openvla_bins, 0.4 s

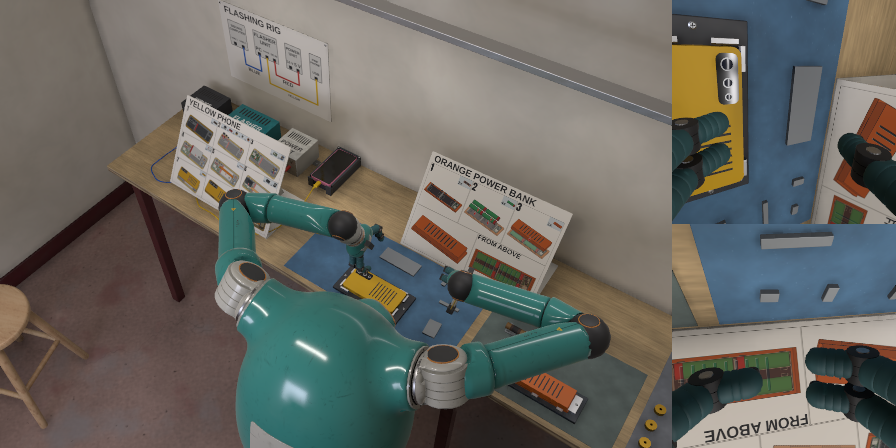R 347 157 1847, 21 5 98, -88 -42 21, 25, tips 0 -21 129, 12 20 131, -12 21 131. L 99 77 1896, 35 31 88, 50 -86 11, 72, tips 0 45 146, 12 -44 147, -12 -44 147. Base. Camera 1609, -3 -66 -75

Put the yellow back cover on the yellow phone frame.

128 128 128 128 128 128 51 128 128 128 128 128 128 128 128 128 126 109 129 147 142 115 146 128 128 128 128 128 128 128 128 128 128 128 128
